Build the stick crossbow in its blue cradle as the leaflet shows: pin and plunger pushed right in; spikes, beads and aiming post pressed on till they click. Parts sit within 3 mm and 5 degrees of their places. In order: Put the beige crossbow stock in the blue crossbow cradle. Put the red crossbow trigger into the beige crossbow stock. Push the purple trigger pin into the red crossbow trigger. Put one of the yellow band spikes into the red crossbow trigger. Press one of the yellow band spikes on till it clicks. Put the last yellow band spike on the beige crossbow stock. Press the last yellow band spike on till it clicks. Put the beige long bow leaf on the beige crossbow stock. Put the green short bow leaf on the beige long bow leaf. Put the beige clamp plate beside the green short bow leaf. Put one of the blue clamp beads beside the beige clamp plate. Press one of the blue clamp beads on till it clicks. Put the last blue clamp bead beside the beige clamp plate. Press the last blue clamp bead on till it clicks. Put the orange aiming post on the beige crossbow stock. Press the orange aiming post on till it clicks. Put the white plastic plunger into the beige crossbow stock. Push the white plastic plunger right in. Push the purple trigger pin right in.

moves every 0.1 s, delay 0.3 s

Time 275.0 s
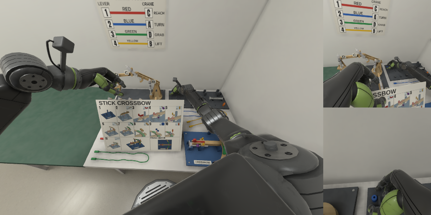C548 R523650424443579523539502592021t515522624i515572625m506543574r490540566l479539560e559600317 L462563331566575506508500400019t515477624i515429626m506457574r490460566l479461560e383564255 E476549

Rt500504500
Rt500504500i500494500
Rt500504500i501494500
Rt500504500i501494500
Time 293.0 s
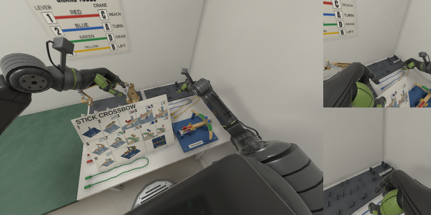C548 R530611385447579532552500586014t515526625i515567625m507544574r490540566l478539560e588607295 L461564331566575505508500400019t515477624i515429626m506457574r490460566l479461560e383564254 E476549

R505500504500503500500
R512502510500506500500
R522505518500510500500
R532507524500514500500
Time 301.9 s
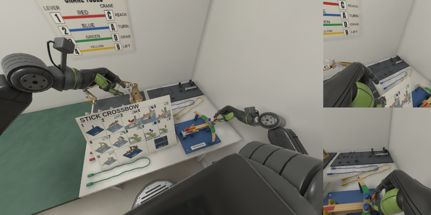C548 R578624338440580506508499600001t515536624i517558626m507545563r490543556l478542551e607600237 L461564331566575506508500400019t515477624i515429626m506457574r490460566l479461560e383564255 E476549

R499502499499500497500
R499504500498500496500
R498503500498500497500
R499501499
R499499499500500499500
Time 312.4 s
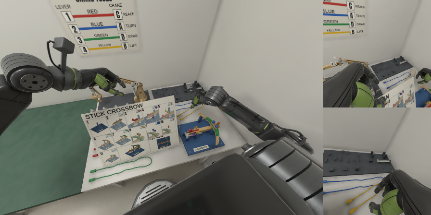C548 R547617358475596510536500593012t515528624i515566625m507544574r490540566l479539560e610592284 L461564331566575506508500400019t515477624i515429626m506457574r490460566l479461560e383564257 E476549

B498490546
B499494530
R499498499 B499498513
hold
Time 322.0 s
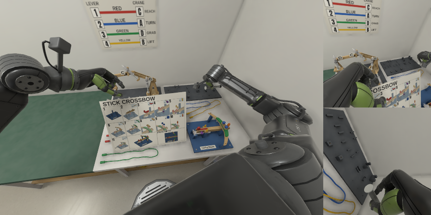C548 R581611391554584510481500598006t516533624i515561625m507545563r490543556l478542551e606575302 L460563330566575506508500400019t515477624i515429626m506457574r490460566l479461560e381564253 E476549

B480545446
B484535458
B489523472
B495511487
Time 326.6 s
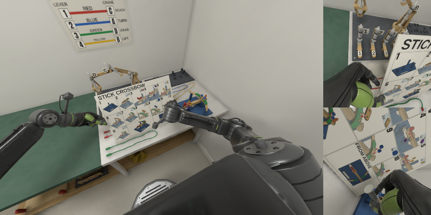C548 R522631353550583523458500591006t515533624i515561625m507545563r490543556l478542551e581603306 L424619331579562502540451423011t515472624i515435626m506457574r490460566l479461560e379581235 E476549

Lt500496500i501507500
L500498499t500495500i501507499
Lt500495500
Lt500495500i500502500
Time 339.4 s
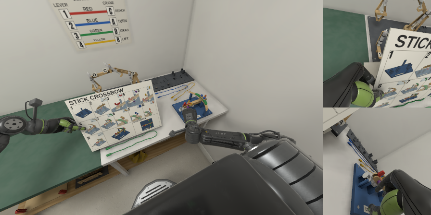C548 R545640353531581549485453587018t515524624i515570626m506543574r490540566l479539559e605597288 L399619322579562502540451423000t516462624i517450625m506455563r490457556l478458551e375578225 E476549

R503499501501501501500
hold
hold
hold
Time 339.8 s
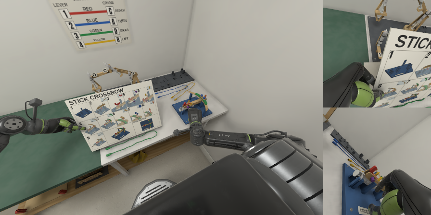C548 R550640356527578557493443582018t515524624i515570626m506543574r490540566l479539559e608594286 L399619322579562502540451423000t516462624i517450625m506455563r490457556l478458551e374578225 E476549

hold
R500499498
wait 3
R499501502505498503500
R498502505510495507500 Lt498484494i502513495
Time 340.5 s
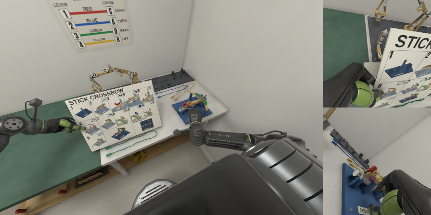C548 R550640356527578556494443582018t515524624i515570626m506543574r490540566l479539559e609594285 L399619322579562502540451423000t516462624i517450625m506455563r490457556l478458551e374578225 E476549

R498503506512494508500
R498503507512494508500
R498503507512494508500
R498502507511494508500
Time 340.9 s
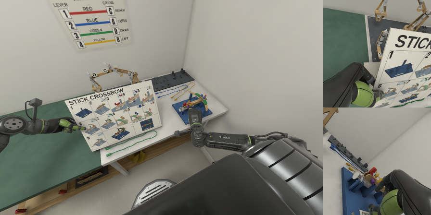C548 R549640358519574565494435576018t515524624i515570626m506543574r490540566l479539559e609594284 L399619322579562502540451423000t515462624i517450625m506455563r490457556l478458551e375578225 E476549

R498501505507496505500
R498500503
R498498503
R499498502
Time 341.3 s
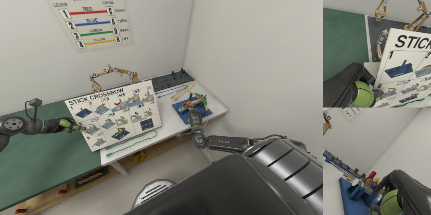C548 R548642362506564577496423564018t515524624i515570626m506543574r490540566l479539559e609595282 L399619322579562502540451423000t515462624i517450625m506455563r490457556l478458551e374578225 E476549

R499499502
R499499501
hold
hold
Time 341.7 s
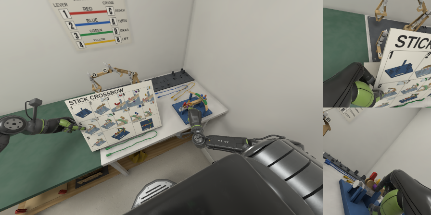C548 R547642363505563578496422563018t515524624i515570626m506543574r490540566l479539559e608596282 L399619322579562502540451423000t515462624i517450625m506455563r490457556l478458551e374578225 E476549

Ri500501500
hold
R502499495
R504499491 L501500499
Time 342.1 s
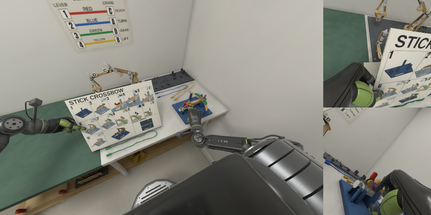C548 R547642364505563578496422563017t515524624i515569625m506543574r490540566l479539559e608597283 L399619322579562502540451423000t515462624i517450625m506455563r490457556l478458551e374578225 E476549

R505499488 L503496500
R505499488 L507492502
R505499489 L516491506
R505499490 L526491511
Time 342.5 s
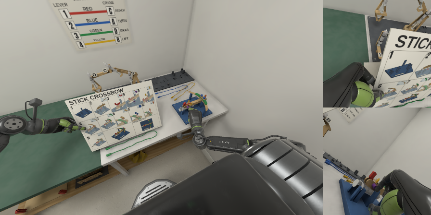C548 R548641361505563578496422563018t515524624i515570625m506543574r490540566l479539559e609596282 L399618322579562502540451423000t515462624i517450625m506455563r490457556l478458551e375578225 E476549

R503499494 L534493514
L538495514
L539499513
L536502512
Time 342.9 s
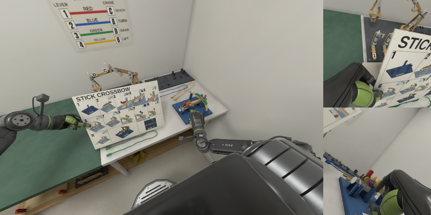C548 R550641357505563578496422563018t515524624i515570625m506543574r490540566l479539559e611594280 L407616326579562502540451423000t515462624i517450625m506455563r490457556l478458551e375578228 E476549

L528506509
L520508505
L512510502
L506510500
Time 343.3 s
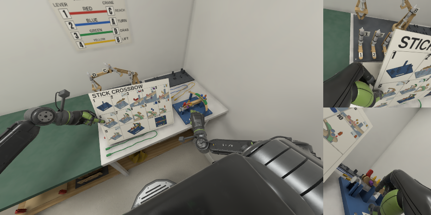C548 R550641357505563578496422563018t515524624i515570625m506543574r490540566l479539559e611594280 L423616331579562502540451423000t515462624i517450625m506455563r490457556l478458551e378580235 E476549

L502506499
hold
hold
R500498496500501499500t500494500i500506500 L500499499t500488496i502510497
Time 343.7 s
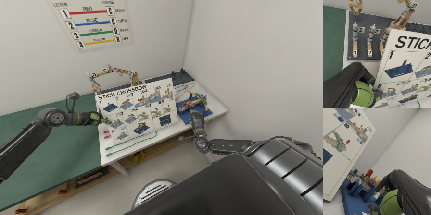C548 R550641357505563578496422563018t515524624i515570625m506543574r490540566l479539559e611594280 L428621333579562502540451423000t515462624i517450625m506455563r490457556l478458551e380583238 E476549

R500496494500502498500t500493500i500507500 Lt500496499i501503499
R498494490499503497500i500506500 Lt500501500i500499500
R497492488498505495500t500497500 Lt500503500i499497501
R496490485498506494500e496506499 Lt500505500i499495501
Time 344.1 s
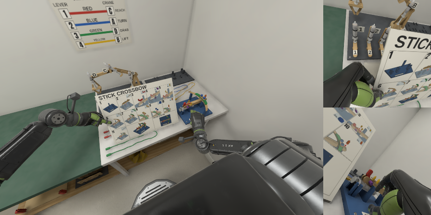C548 R550641356506563578496423563022t515521624i515573625m506543574r490540566l479539559e611594280 L428621333579562502540451423000t515462624i517449625m506455563r490457556l478458551e381583238 E476549

R497490484498507494500e495507499 Lt500516499i497479499m500501505r500501504l501502502
R497490484498507494500 L497498498t500517499i498477499m500502507l500501503
R496491484498507493500 L495497497t500509500i499484499r500502507l500502506
R496491485498506493500 L491496495m500501504r500501503l500500504
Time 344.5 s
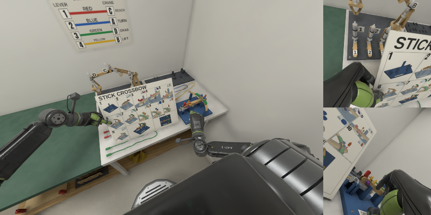C548 R549638351517564575495425566028t515517624i515577625m506543574r490540566l479539559e610595279 L428621333579562502540451423001t515467625i516447626m506455563r490457556l478458551e380583238 E476549

R497490485499506494500 L488495494m500500502r500500502l500500502
R497490485499507494500 L485495493i500501500m500500502r500500502l500500502
R497492486498506494500 L485495493m500500502
R498494490499504496500 L485493491m500500502r500500502e493491491
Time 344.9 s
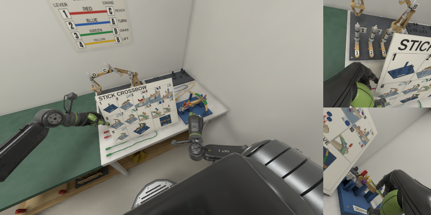C548 R548634344530564571494427568028t515517624i515577625m506543574r490540566l479539559e607600277 L425620332579562502540451423022t515479624i515427626m506458571r490459562l478460557e380583237 E476549

R499496493499503498500 L485491489m500499502r500500502l501500501e493492489
L483487486e493492486
R500498499 L482486483e492490482
L482485482l500501501
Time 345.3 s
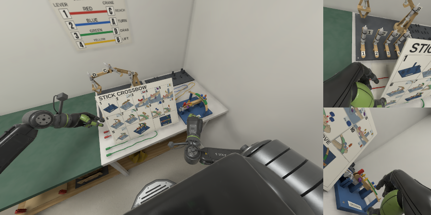C548 R547631339540563567495429570028t515517624i515577625m506543574r490540566l479539559e604605275 L418618329579562502540451423021t515479625i515427626m506458573r490459564l478460558e378580233 E476549

L484485483r500500501
L487488486
L491492491
L497496495
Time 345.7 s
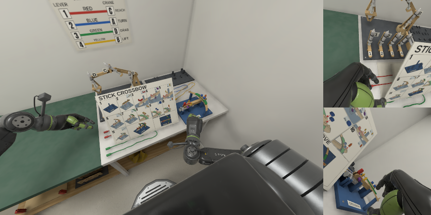C548 R547631339541563566495430571028t515517624i515577625m506543574r490540566l479539559e603605275 L411612322579562502540451423022t515479625i515427626m506457574r490459565l479461559e374576226 E476549

hold
hold
hold
hold
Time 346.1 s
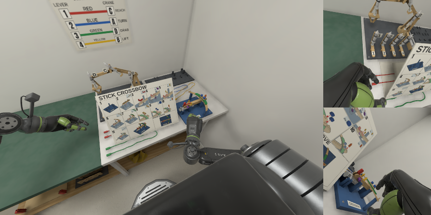C548 R547631339541563566495430571028t515517624i515577625m506543574r490540566l479539559e603605275 L407609319579562502540451423022t515479625i515427626m506457574r490459566l478461560e373574222 E476549

L500499499
hold
hold
hold
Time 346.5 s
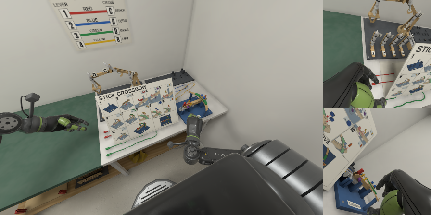C548 R547631339541563566495430571028t515517624i515577625m506543574r490540566l479539559e603605275 L408609319579562502540451423022t515479625i515427626m506457574r490459566l478461560e373574222 E476549

hold
hold
hold
hold
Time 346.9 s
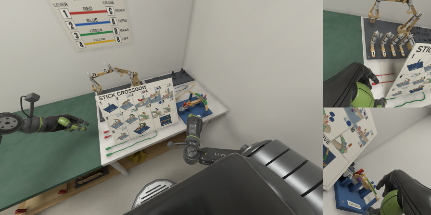C548 R547631339541563566495430571028t515517624i515577625m506543574r490540566l479539559e603605275 L407609319579562502540451423022t515479625i515427626m506457574r490459566l478461560e373574222 E476549

done
